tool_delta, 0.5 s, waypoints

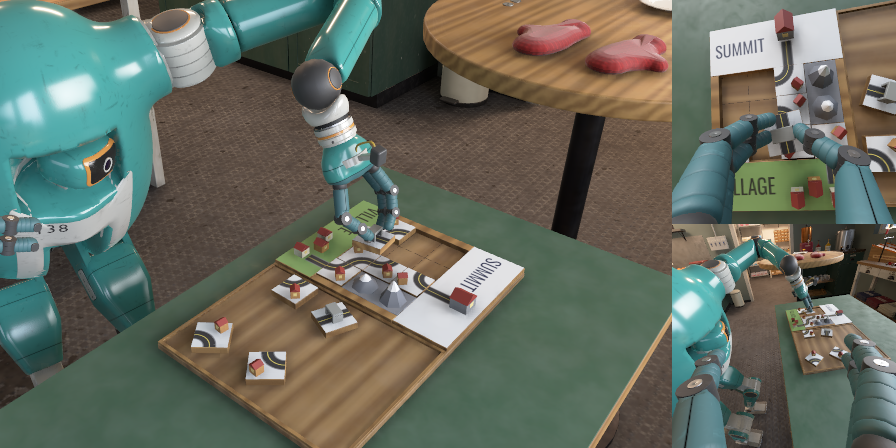R -371 404 640, 66 33 68, 71 5 -71, 126, tips 0 -75 146, 12 74 147, -12 74 147. L 63 597 888, 38 89 -23, -72 13 -68, 19, tips 0 18 145, 12 -17 146, -12 -20 147. Base. Camera 679, 0 55 83, 100 -1 0

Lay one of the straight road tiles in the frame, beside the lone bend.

R500500500 L505413536494502515485t500497499i500500500m500505499 B500500500
